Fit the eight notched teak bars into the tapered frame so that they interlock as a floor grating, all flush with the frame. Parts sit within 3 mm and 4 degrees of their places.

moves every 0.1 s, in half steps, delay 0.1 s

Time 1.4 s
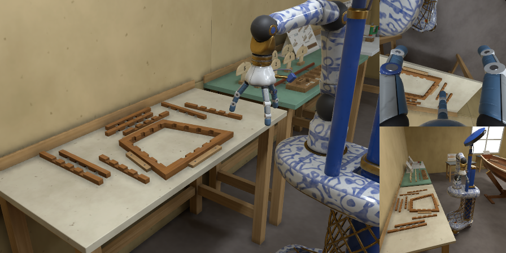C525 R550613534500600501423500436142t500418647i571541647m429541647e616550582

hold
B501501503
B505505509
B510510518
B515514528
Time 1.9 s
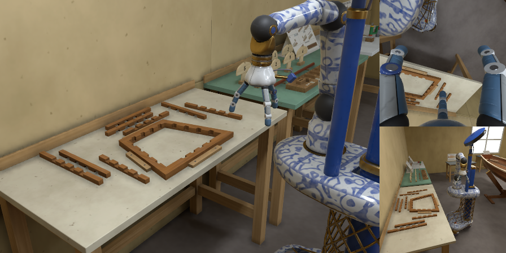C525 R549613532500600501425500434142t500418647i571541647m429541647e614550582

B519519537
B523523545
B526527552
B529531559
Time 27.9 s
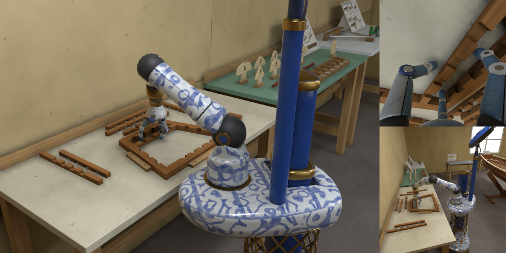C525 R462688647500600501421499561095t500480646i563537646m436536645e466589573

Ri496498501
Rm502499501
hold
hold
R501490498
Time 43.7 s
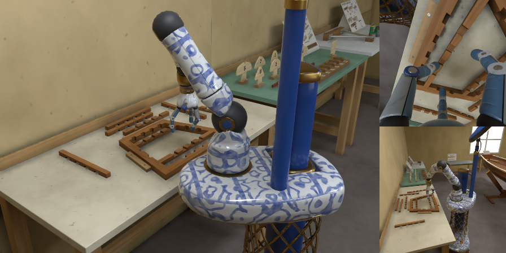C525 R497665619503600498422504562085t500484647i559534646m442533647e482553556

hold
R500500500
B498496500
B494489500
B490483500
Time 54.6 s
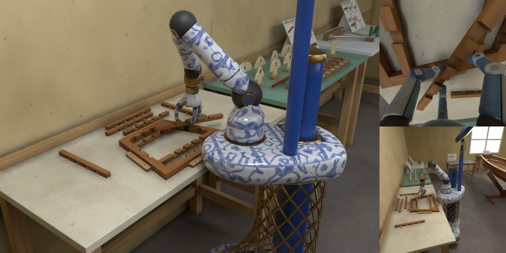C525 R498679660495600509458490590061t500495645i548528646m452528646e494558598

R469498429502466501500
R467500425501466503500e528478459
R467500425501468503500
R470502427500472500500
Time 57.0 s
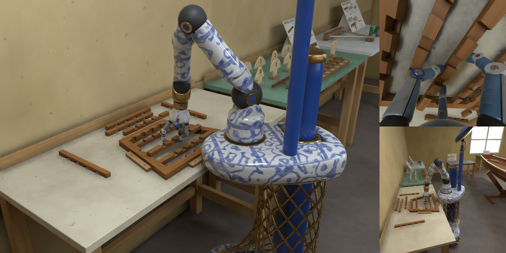C525 R485684629492599506422490562061t500495645i548528646m452528646e501552584

R503500499498500496500
hold
R500500500496500495500
R499500502493500493500
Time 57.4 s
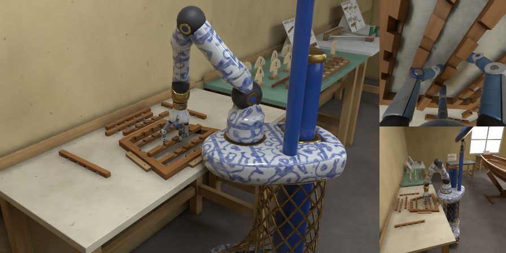C525 R485684628494600505422492562061t500495645i548528646m452528646e500553583

R499502502493500493500
R499502502495500492500
R499506502
R499510502
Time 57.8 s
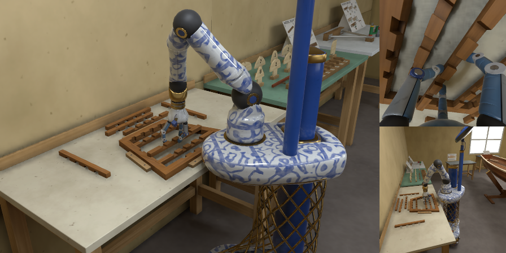C525 R485684629500600500421500562061t500495645i548528646m452527646e496556581

R502512501
R502512501
R502512501
R502508501
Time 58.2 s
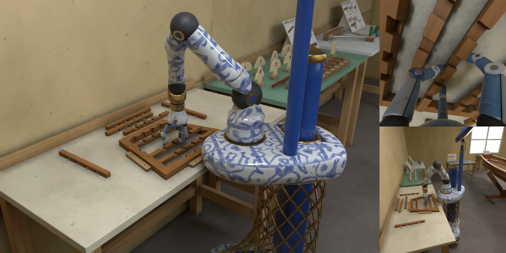C525 R485687629500600500421500562061t500495645i548527646m453527646e494557582

R502504501
hold
hold
Rt500490501i510506500m490506500
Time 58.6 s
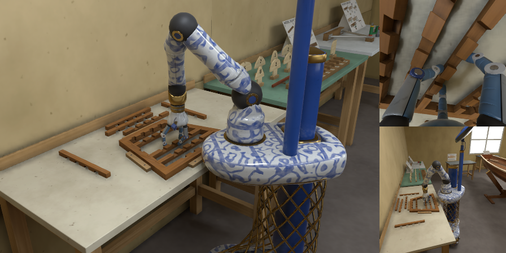C525 R485688629500600500421500562061t500495645i548527646m453527646e493558583

Rt500485500i514508499m486508499
Rt500488498i517510497m483510497
Rt500491500i511507498m489506498
Rt500500501i501501500m499501500
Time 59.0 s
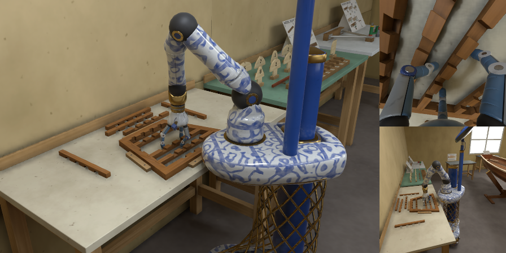C525 R485688629500600500421500562090t500482644i561535645m439535645e493558584

Rt500503503i496498502m504498502
R500500500i495497502
hold
Rt500501500
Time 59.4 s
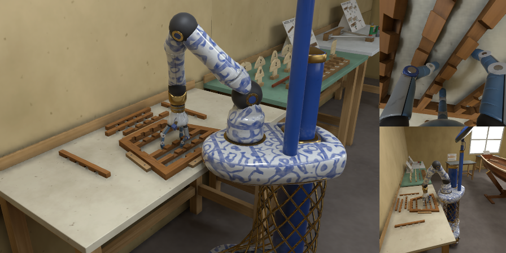C525 R485688629500600500421500562086t500484647i559534646m441534646e493558583

Ri499499500
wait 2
R500490500
R500480500
R500472500e518486483
R498466503e520486479
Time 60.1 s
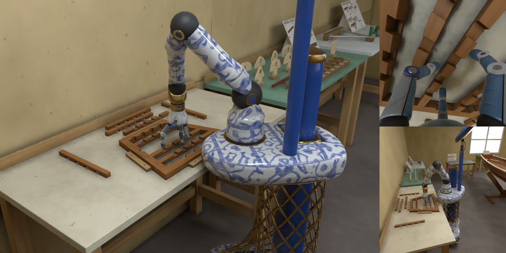C525 R485686629500600500421500562084t500484647i558533646m441534646e495557583

R487464518e512490489
R473468535e497502501
R460482557500500500500e473518516
R451494571e458532530
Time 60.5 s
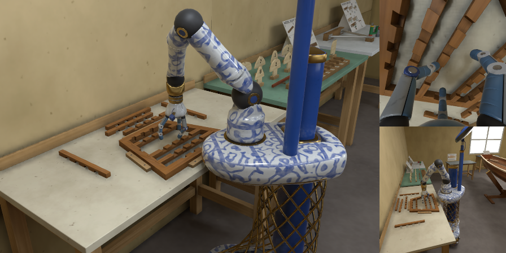C525 R482678633500600500421500562084t500484647i558533646m441534646e497555580

R447498578500498500500e454538540
R445498581e458540545
R445500581501498503500e460542548
R443500580501498503500
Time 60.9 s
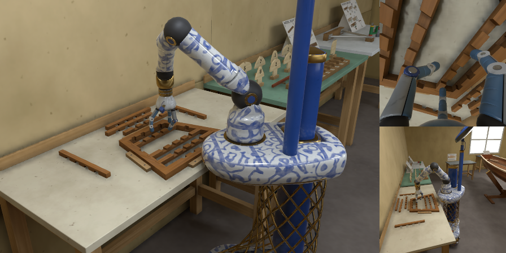C525 R471677650501600500421501561084t500484647i558533646m441534646e487563589

R442500582502498501500
R444500583502498501500
R444500578501498503500
R445500577501498503500e481550557
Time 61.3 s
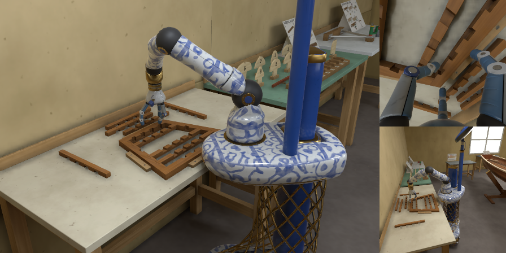C525 R458678668501600500420501560084t500484647i558533646m441534646e480574601

R452502569e485550554
R459506559501498503500e493542550
R469508542e496532537
R480510528
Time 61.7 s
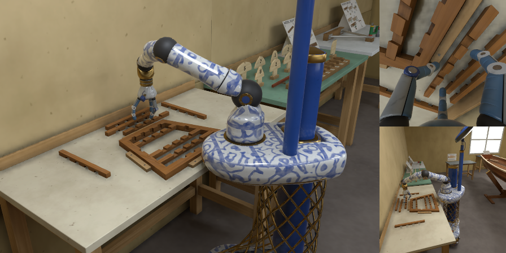C525 R448678683501600499419502559084t500484647i558533646m441534646e476585614

R489506514
hold
hold
hold
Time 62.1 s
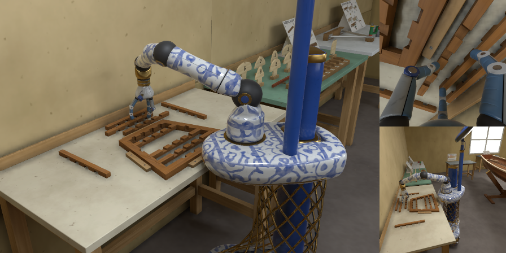C525 R445680687500600499419501559084t500484647i558533646m441534646e476589617

R507512504502502501500
R515524507503504499500
R511530505
R503530502
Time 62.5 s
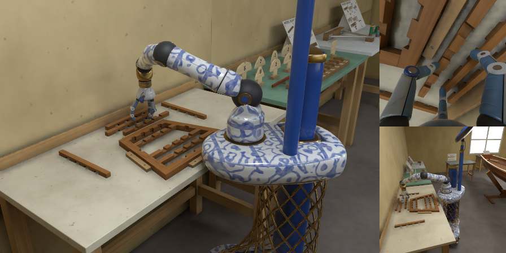C525 R447682688500600500420500560084t500484647i558533646m441534646e476589618

R500524500
R500516500
R498508503
R495506504
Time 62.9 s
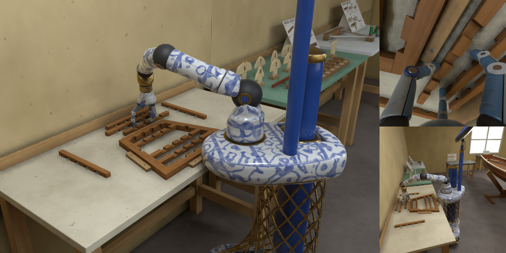C525 R447688688500600501420500560084t500484647i558533646m441534646e475592619

R495508504
R496508502
Rt500501499
R500502500
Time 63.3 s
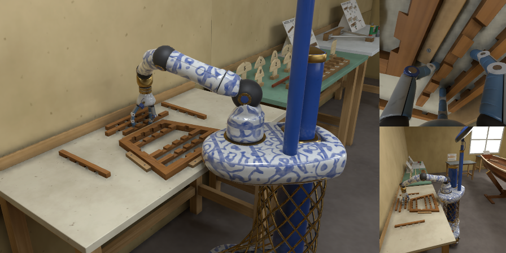C525 R446690689500600501420500560084t500484647i558533646m441534646e475594620

hold
hold
hold
Rt500508500i490495500m508495500
Rt500515497m510494500
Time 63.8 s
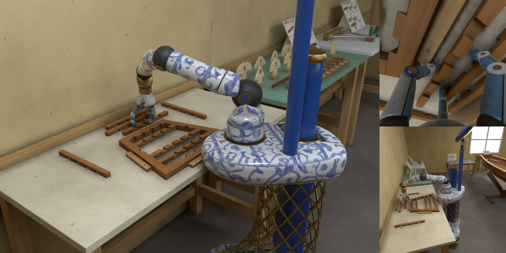C525 R446690689500600501420500560084t500485646i558533646m441534646e475594620

Rt500519495
Rt500520492i497498500
Rt500514493i497497501m505497501
Rt500512492i496492500m506493501
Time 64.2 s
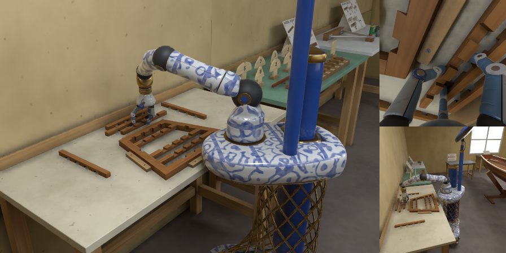C525 R446690689500600501420500560064t500499645i550533646m449532646e475594620

Rt500507493i495487500m508487501
Rt500503493i494482499m510482500
Rt500500495i493479499m511478499
Rt500501496i491479499m511477498
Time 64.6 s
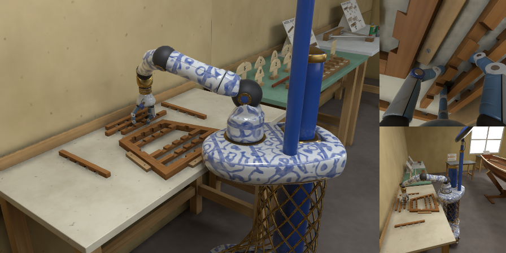C525 R446690689500600501420500560063t500496643i550528646m451529647e475594620

hold
hold
R500490500
R500480500
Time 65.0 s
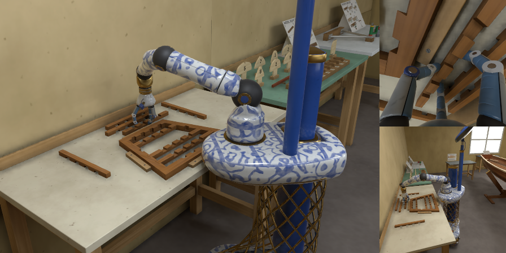C525 R446690689500600501420500560060t500487645i548520647m454519647e475594620

R500472500
R501464498
R509462482
R520466463501502503500e504460460
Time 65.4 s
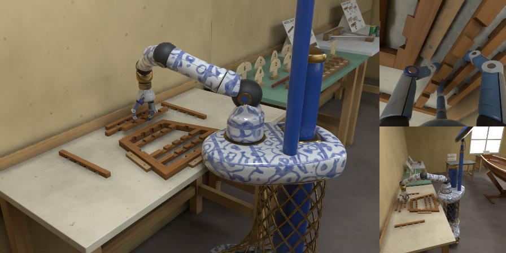C525 R447683688500600501420500560060t500486645i548519647m454519647e476590619

R531478442502502504500
R538492427502502504500
R542498418502502504500
R544498414504502505500
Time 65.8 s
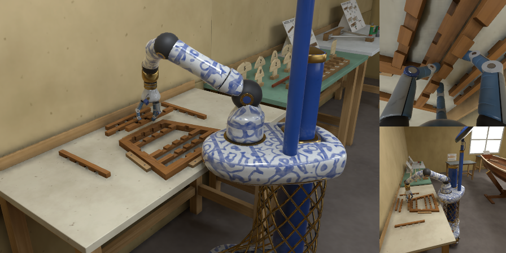C525 R454679674496600503421496561060t500486645i548519647m454519647e478579607

R546498415504502505500e529446434
R546500415504502505500e534450438
R544500414504502505500e541450445
R543500419504500505500e545452455
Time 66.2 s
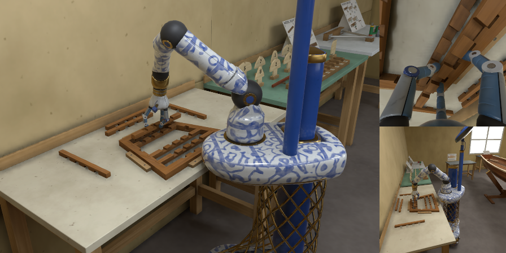C525 R463679655491599507422489562060t500486645i548519647m455519647e485566593

R539504430502500504500e540462466
R531506442501502503500
R522510457
R513510471500500500500
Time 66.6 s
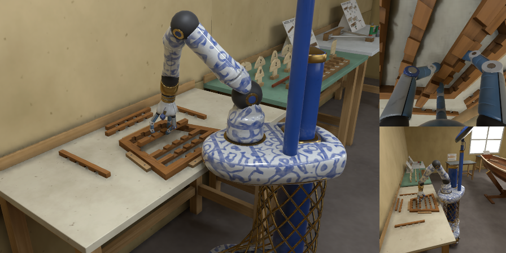C525 R471680641487599509423484562060t500486645i548519647m455519647e494557585

R507506485
hold
hold
hold
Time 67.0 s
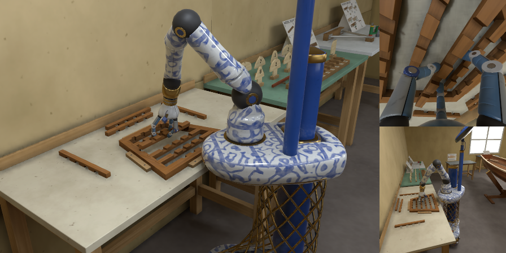C525 R472682638488599509423484562060t500486645i548519647m455519647e496555584

R498500503499500497500
R497500505498500496500
R495502504496498495500
R495502504496498495500
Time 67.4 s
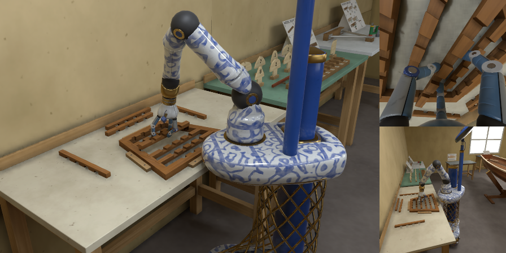C525 R472682639490599508423487562060t500486645i548519647m455519647e495557584

R496502502
R500504500
R500506500
R500506500
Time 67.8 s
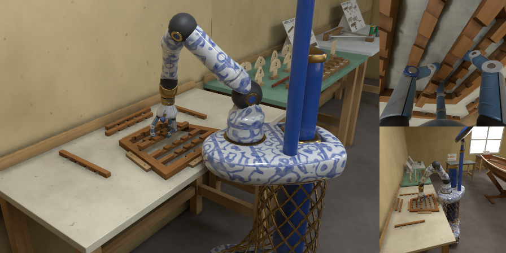C525 R471683639491599507422489562060t500486645i548519647m455519647e493558584

R502504501
hold
R502500501
R501500503501500498500
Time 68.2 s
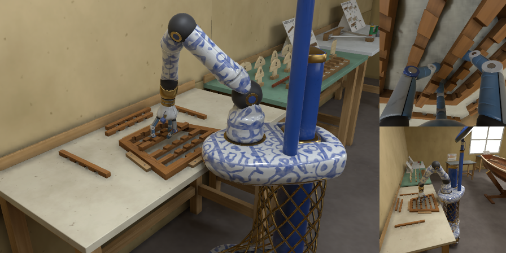C525 R472684639491599507422489562060t500486645i548519647m455519647e492559585

R502500501
R503500499498500499500
R503500499497500498500
R501500498498500496500
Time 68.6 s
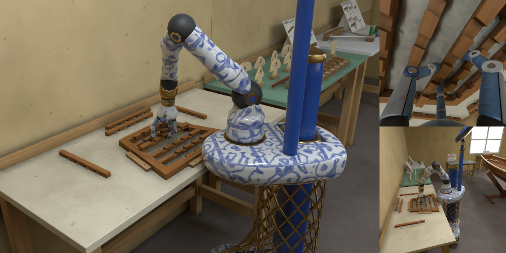C525 R472684639492600506422490562060t500486645i548519647m455519647e492559585

R500502500496500495500
R499502502494500494500
R497502501494500491500
R497502501494500491500
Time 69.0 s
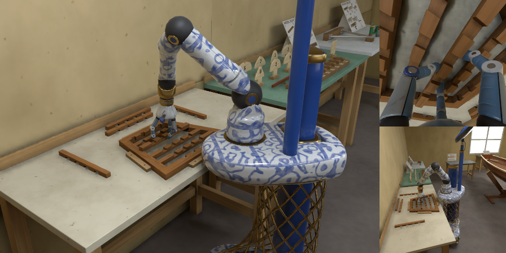C525 R472684639497600503422496562060t500486645i547519647m455519647e490561584

R499506502
R500510500
R500510500502500501500
R500512500
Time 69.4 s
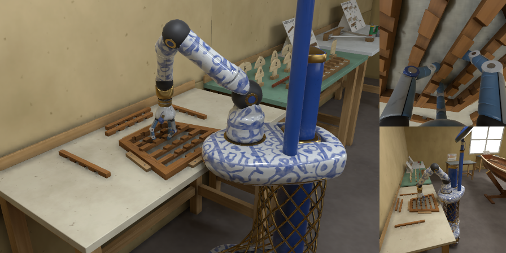C525 R472686639500600501422499562060t500486645i547519647m455519647e487564585

R502512501
R502508501
R500504500
hold
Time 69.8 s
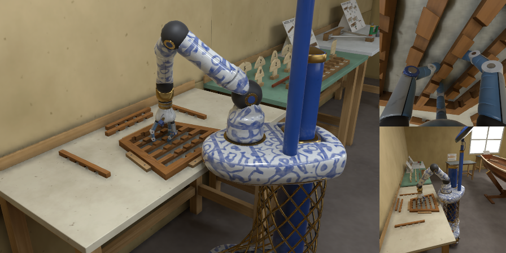C525 R472688639500600501422499562060t500486645i547519647m455519647e486565586

R500500500
hold
Rt500498502i510506500m490506500
Rt500496503i517510499m480512498
Rt500495503i521512496m479512497
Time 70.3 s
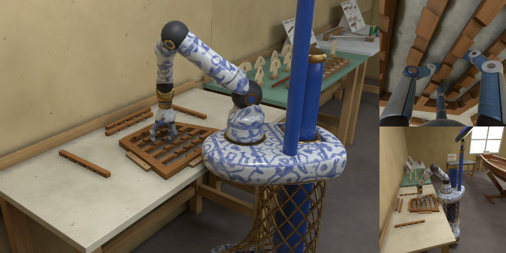C525 R472688639499600501422499562065t500485646i550521647m452520647e486565586

Rt500497502i517510497m480512496
Rt500501500i503505500m496505500
Rt500503499i494502502m504502502
Rt500503498i491501502m509500502
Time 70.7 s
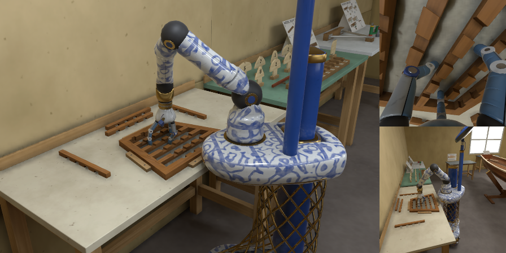C525 R472688639499600501422499562095t500482649i567532645m433533645e486565586

Ri493501501
Rm504500501
hold
hold
R500490500
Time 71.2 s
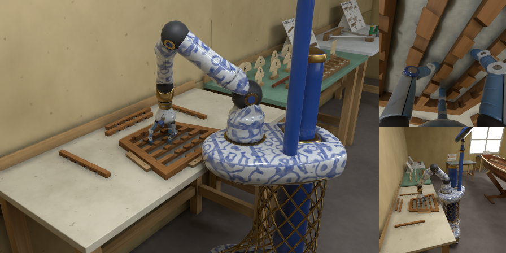C525 R472688639499600501422499562085t500484647i559533646m441533647e486565586

R500480500
R502470501
R498464503e514486485
R483464516e504496490
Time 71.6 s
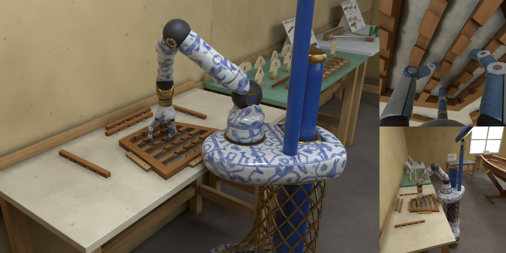C525 R472684639499600501422499562084t500484647i559533647m441533647e488563584

R467470534e491510506
R449482555m501501500e475526522
R436492569e462542538
R430498572e460548546
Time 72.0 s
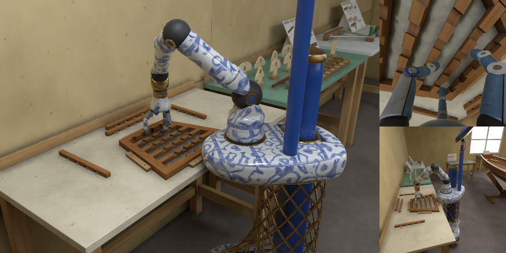C525 R465678647500600501422499562084t500484647i559533647m441533647e486565585

R427500575499500502500e463552552
R429500576e466554559
R429502576
R429502573
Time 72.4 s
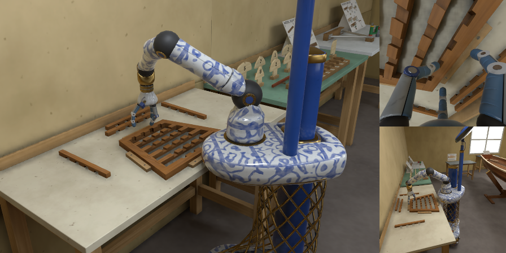C525 R449678663501600500422501562084t500484647i559533647m442534647e478577597

R429500573
R436502566
R446506556501502503500
R460508541
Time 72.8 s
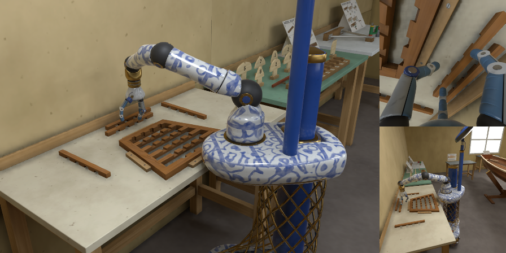C525 R434678679501600500422501562084t500484647i559533647m442534647e474590612

R473510528
R484508514
hold
hold
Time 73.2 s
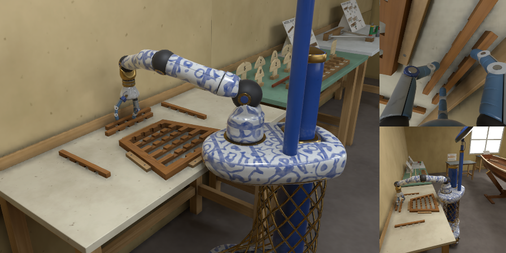C525 R428680686501600500422501563084t500484647i559533647m442534647e474598621

hold
R500512500
R500526500500498500500
R502534501
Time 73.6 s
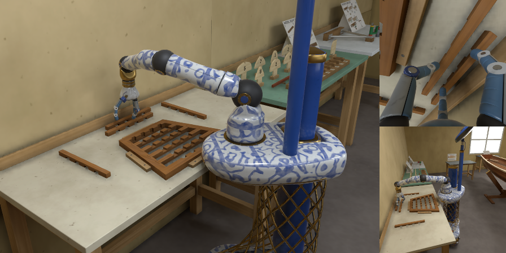C525 R428681686500600500422500563084t500484647i559533647m442534647e474598621

R502536501
R500530500e495520497
R501522498
R500512500
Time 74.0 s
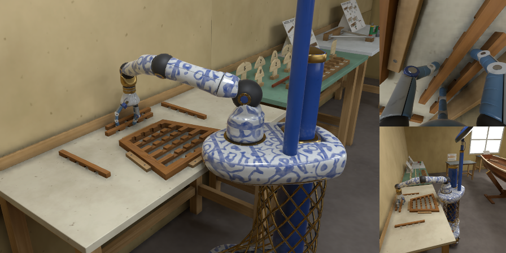C525 R428688686500600500422500562084t500484647i559533647m442534647e473603622

R500504500
hold
hold
Rt500513497i494498500m505497500
